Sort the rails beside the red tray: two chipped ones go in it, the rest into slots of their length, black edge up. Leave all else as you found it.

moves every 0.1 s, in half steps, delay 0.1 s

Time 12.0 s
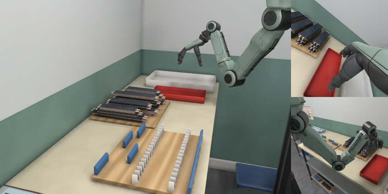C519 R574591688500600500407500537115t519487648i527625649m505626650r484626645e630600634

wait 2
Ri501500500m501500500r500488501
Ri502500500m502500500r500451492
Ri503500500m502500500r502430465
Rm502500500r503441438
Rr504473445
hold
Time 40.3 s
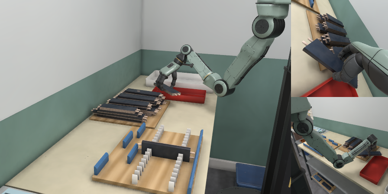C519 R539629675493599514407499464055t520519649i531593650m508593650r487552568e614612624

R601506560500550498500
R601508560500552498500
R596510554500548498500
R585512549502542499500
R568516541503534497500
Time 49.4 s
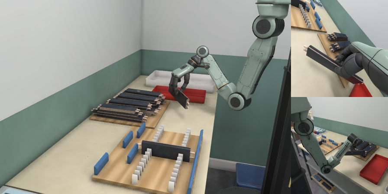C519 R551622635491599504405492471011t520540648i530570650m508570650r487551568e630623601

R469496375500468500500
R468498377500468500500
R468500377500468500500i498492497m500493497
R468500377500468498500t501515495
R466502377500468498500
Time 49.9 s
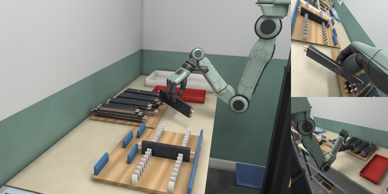C519 R541622597491599504420495441011t520540648i531570650m508570650r487551567e628623593

R467502375499468498500
R466502377499468498500
R466502377499468496500t502516495m499492497
R467502375497468495500
R466502377497468495500
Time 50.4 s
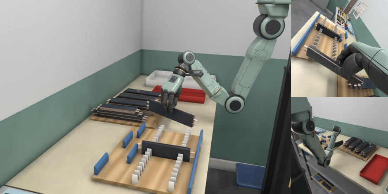C519 R533623562494600503441499419011t520540648i530570650m508570650r487551567e617621587

R466502377497468495500
R468502379497470495500
R472500394497474495500
R478498414497478497500
R484498440496484499500
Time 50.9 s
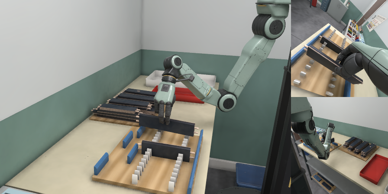C519 R525624531499600501466501406011t520540648i530570650m508570650r487551568e601615576

R488498464498492500500
R494498484498496500500
hold
hold
hold
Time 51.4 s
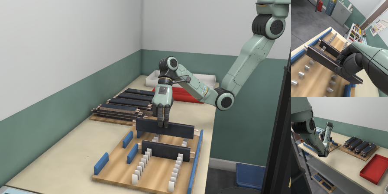C519 R523624524500600500472500404011t520540648i530570650m508570650r487551568e597612573

hold
R500504500498500500500
R499510498496498499500
R499522498
R500532500
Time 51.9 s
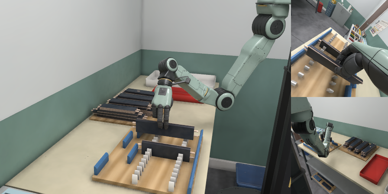C519 R522625524500600498473498404011t520540648i530570650m508570650r487551567e597612573

R502536500
R502534500t501515495m500492496
R500526500
R500518502
R500512502
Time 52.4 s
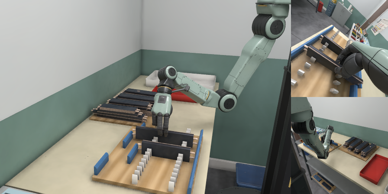C519 R522634524500600498473498404011t520540648i530570650m508570650r487551567e601614574

R500506500
hold
Rt501517495
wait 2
R500500500t500508498i500496499m500496498
R500502500t500499500i500499500m500499500
Ri500501500m500501500
R502498500
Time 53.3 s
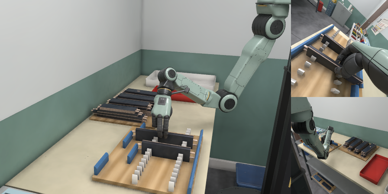C519 R522636524500600498473498404013t520538649i531570650m509570650r487551567e601615574

R502490500t500500499i500501500m500501500
R500480502t500499500i500501500m500501500
R497474512500508500500t500495500i499505500m500505500r500500501
R495472528500518500500t500491500i500510499m500510499r500498506
R492474551500532500500t500489500i500512499m500512499r500499506
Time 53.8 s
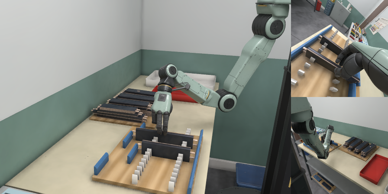C519 R522631525500600498469498405021t519535648i530575650m509575650r487551568e601614574

R488476573500546500500t500489500i501512500m500512500r500499506
R485484597500560500500t500489500i500511500m500511500r500499506
R481492613500570498500t500489500i500511500m500510500r500499505
R479498620502576499500t500488500i500511500m500510500r500499504
R478500622502578500500t500488500i500511500m500511500
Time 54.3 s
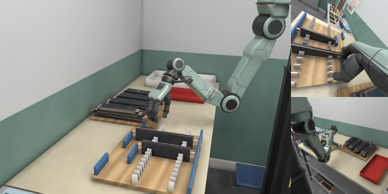C519 R518627550500600498424498435056t519518648i530593650m509593650r487549578e608618581

R478504622502578500500i500508500
R478504622502578500500t500497500
R478504622504578499500
R478506622504578499500
R476506622504578501500
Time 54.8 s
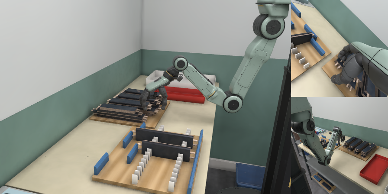C519 R512628584499600498400499504075t519509648i531603650m509602650r487548579e613620586

R476504622504578501500
R476502622502578499500
R478502622502578499500
R476500622502578499500
R476500622504578499500
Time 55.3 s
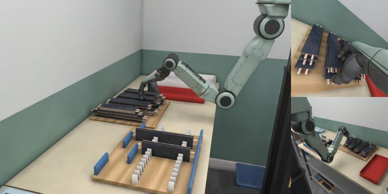C519 R507629619499600499430500571075t519509648i531603650m509602650r487548579e606617590

R476500622504578499500
R477498620502576499500
R479498610502570499500
R482498599502562500500
R483498588502556500500
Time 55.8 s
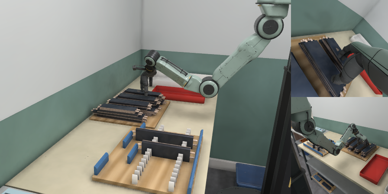C519 R501629651500600500494500600075t519509648i531603650m509603650r487548579e586605600

R485498579502552499500
R488498567502544499500
R490498549502530500500
R495496530500518500500
R499496512500508500500
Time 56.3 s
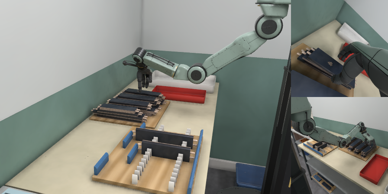C519 R498628669500600500533500594075t519509648i531603650m509603650r487548579e572589610

hold
R499500498502500500500
hold
hold
hold
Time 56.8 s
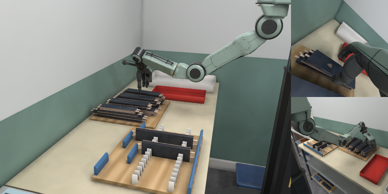C519 R498628670500600501535499593075t519509648i531603650m509603650r487548579e570587611

R501508494t500503500i500497500m500498500
R503518488t500505500
R502524490t500502500i500498500
R500526498
R502524500
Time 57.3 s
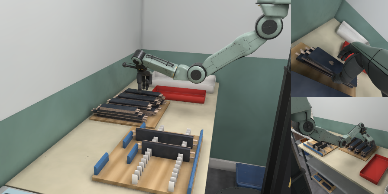C519 R498632668500600501535499594069t519512648i530600650m509601650r487548579e571588610

R502516500
R500508500
hold
hold
Rt500502500i500498500m500498500
R500498500498502500500t500505500i500495500m500495500
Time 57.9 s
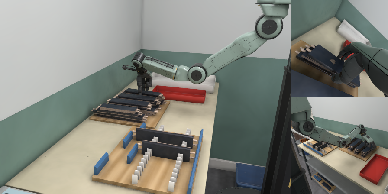C519 R498635668500600501535499594069t519512648i530600650m509601650r487548579e572589610

Rt500505500i500495500
R500500500500500500500t500505500i500495500m500495500
Rt500504500i500495500m500495500
Rt500504500i500495500m500495500
Rt500502500i500499500m500499500
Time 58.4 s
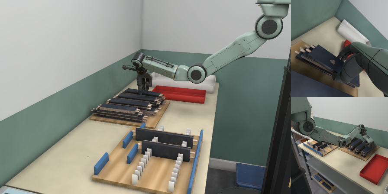C519 R498635668500600500536500593058t519517648i531594650m509594650r487548579e572589610

Rt501510499i500497500m499497499r500500498
Rt501517498i499494499m499494498r500500496
Rt501518498i499492499m499492498
R500494500t501518498i499490499m500491498r500500496
R502488500r500500497
R509486506m500491498r500500497
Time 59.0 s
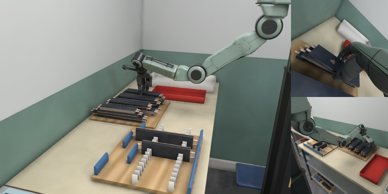C519 R498635668500600500536500593055t520520649i530593650m508594649r487549575e572589610

R521486515500496500500t501518497r500501497
R538488528500494500500
R558492539500492500500r500501497
R578498552500488500500
R590500563500484500500r500501497
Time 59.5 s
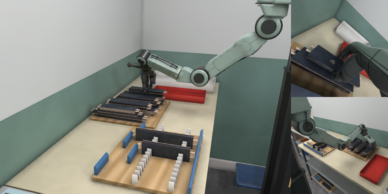C519 R506632674500600500532500595055t519519649i530593650m508593649r487550571e578595612

R597502567500484500500
R599502567500484500500
R599506567500484500500r500501499
R597508567502486500500
R588512561502488499500
